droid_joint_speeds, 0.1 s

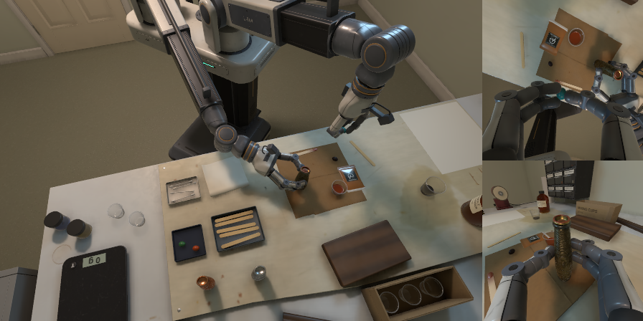R joints -57 77 251 85 -39 -5, 382 615 69, -11 97 -22, 99 12 1, 19, tips 0 -18 145, 12 17 146, -12 20 146. L joints 66 106 130 1 -106 90, 266 654 181, 2 -1 -100, 92 -40 2, 4, tips 0 11 129, 12 -10 130, -12 -10 130. Torso joints 613. Camera 733 647 728, -41 -28 -87, -52 85 -3

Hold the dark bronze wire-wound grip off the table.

[0.04, 0.17, 0.005, -0.24, -0.21, 0.22, 0.97, 0.000, 0.000, 0.000, 0.000, 0.000, 0.000, 0.000, 0.000, 0.000, -0.23, 0.11, 0.039, 0.08, -0.10, 0.88, 1.00, 0.000, 0.000, 0.000, 0.000, 0.000, 0.000, 0.000, 0.000, 0.000, 0.000]
